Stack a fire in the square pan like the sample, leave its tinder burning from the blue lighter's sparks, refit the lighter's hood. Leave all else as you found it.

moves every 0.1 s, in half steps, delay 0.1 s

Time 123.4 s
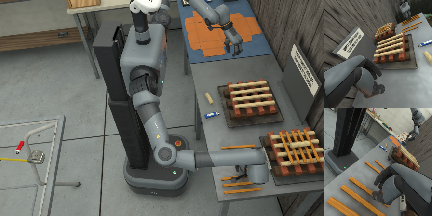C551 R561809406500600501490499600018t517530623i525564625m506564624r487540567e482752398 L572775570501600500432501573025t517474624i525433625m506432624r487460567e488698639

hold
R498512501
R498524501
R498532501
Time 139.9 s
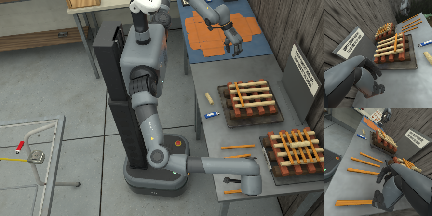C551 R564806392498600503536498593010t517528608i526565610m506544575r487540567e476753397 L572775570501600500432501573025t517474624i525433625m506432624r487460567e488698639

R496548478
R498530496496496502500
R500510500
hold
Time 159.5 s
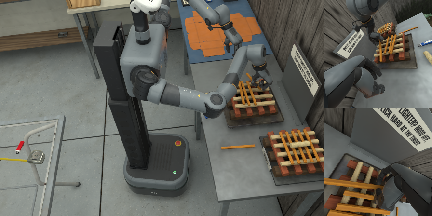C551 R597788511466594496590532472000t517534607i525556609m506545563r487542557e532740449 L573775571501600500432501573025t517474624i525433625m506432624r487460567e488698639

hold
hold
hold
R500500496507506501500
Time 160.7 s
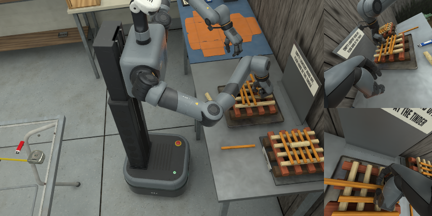C551 R597793507463591519585542469000t517534607i525556609m506545563r487542557e528745441 L573775570501600500432501573025t517474624i525433625m506432624r487460567e488698639

R500506500t500499500i500501500r500499500
Rt500499500i500502500r500499500
Rt500499500i500503500
R499500498t500498500i500503500
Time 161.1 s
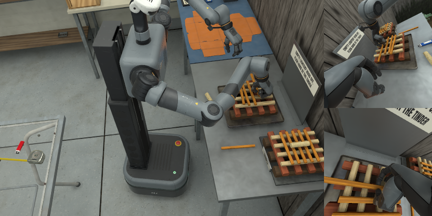C551 R597794508463591519586541469003t516532607i525558609m506545563r487542557e528746441 L572775570501600500432501573025t517474624i525433625m506432624r487460567e488698639

R499494498t500495500i500505500
R499472498t500497500
R498448496500498500500t500499500i500503500m500500502r500500502
R487440477502482495500m500499505r500499505
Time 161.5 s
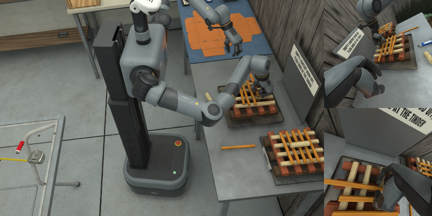C551 R597790507463591519586541469009t516529607i525563609m506545564r487542557e529745441 L573775570501600500432501573025t517474624i525433625m506432624r487460567e488698639

R476450452502464490500t501499500i500502500m500498507r500499505
R466480432505452487500m500499507r500499506
R462508423507446486500m500500506r500499505
R461522419507444486500
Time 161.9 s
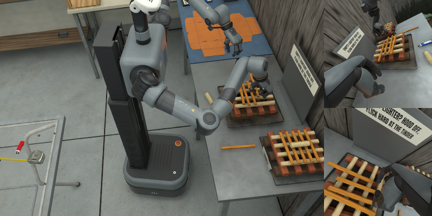C551 R592783496466593511594534495009t517528607i526565609m506543572r487540563e524743429 L572775570501600500432501573025t517474624i525433625m506432624r487460567e488698639

R461524421505442487500r500500502e428504414
R460524424504442485500m500500501e426496422
R460524422504442485500
R459526420505442487500
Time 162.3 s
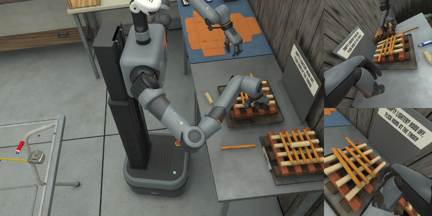C551 R582788477476597501588521541010t517528607i526565609m506544574r487540566e504744407 L573775570501600500432501573025t517474624i525433625m506432624r487460567e488699639

R461524419507442486500
R461524421506442484500
R460526422504442485500
R459532420505442487500
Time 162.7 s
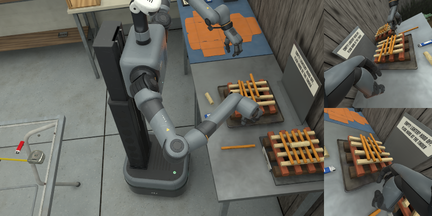C551 R574794460488599498565510576010t517528607i526565609m506544575r487540566e488741397 L572775570501600500432501573025t517474624i525433625m506432624r487460567e488699639

R461540421505444487500
R470560435505454487500
R477578451502464490500
R487576473500480496500
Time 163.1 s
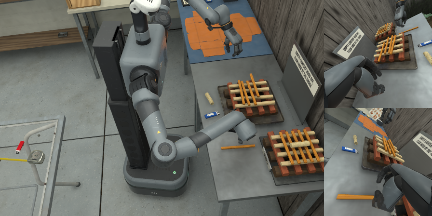C551 R568804447498600499539502592010t517528607i526565609m506544575r487540566e481741394 L572775570501600500432501573025t517474624i525433625m506432624r487460567e488699639

R495558489500492500500
R497532499
hold
hold
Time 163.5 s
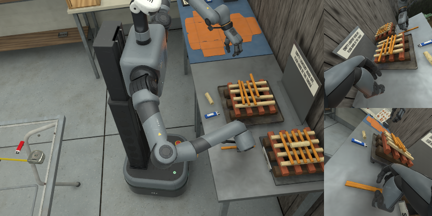C551 R567814444498600499533501595010t517528607i526565609m506544575r487540566e480746395 L573775570501600500432501573025t517474624i525433625m506432624r487460567e488699639

hold
hold
hold
L515502480501484502500
L530506460501468502500
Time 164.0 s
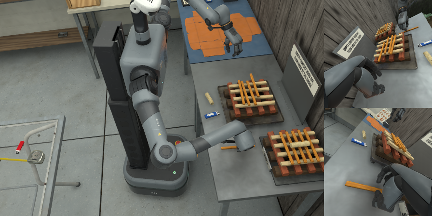C551 R567814444499600499533501594010t517528607i526565609m506544575r487540566e480746395 L573775570501600500431500572025t517474624i525433625m506432624r487460567e488699639

L545508440501454502500
L553510429500446500500
L557508423501442497500e607552470
L557508423501440497500e613550454
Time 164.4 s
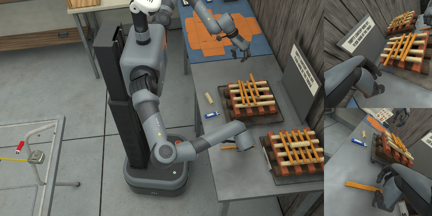C551 R567814444499600499533502594010t517528607i526565609m506544575r487540566e480746395 L584777555499600501408499539025t517474624i525433625m506432624r487460567e509709636

L557508423499440498500
L553510425500444500500
L541514441502456499500
L526520461501472497500
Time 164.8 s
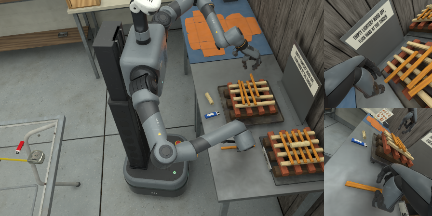C551 R567814444498600499533501594010t517528607i526565609m506544575r487540566e480746395 L595780540499600501400499500025t517474624i525433625m506432624r487460567e530719621

L512514483499486498500
hold
hold
hold
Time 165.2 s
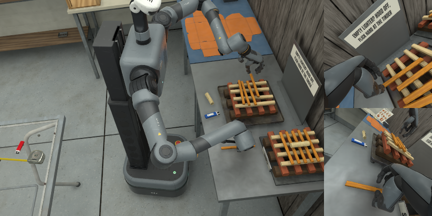C551 R566814444499600499533501594010t517528607i526565609m506544575r487540566e480746395 L597782538499600500400499494025t517474624i525433625m506432624r487460567e533721618

L500512500502502499500
L500524500
L500530500
L500528500
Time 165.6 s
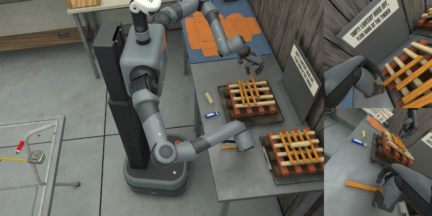C551 R567814444499600499533501594010t517528607i526565609m506544575r487540566e480746395 L597785538500600501400500495025t517474624i525433625m506432624r487460567e533722618

L500520500
L500514500t500497500i500503500m500502500
L500508500t500495500i500505500m500504500
Lt500495500i500505500m500504500
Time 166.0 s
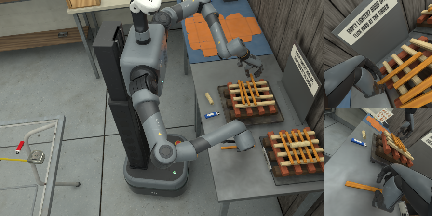C551 R567814444499600499533501594010t517528607i526565609m506544575r487540566e480746395 L597789538500600501400500495020t517471624i525435625m506434624r487460567e534725618

Lt500495500i499505500m500504500
Lt500496500i499505500m500504500
Lt500496500i499506500m500504500
Lt500496500i499506500m500505500
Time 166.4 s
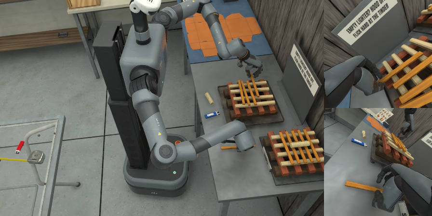C551 R567814444499600499533501594010t517528607i526565609m506544575r487540566e480746395 L597789538500600501400500495010t517467624i525441625m506439624r487460567e534725618

L500500496498500501500t500495500i499506500m500505500
L499500489496500500500t500495500i500505499m500505500
L500500480496500500500t500495500m500505500e510496489
L500500471497498499500t500495500m500505500e517500479
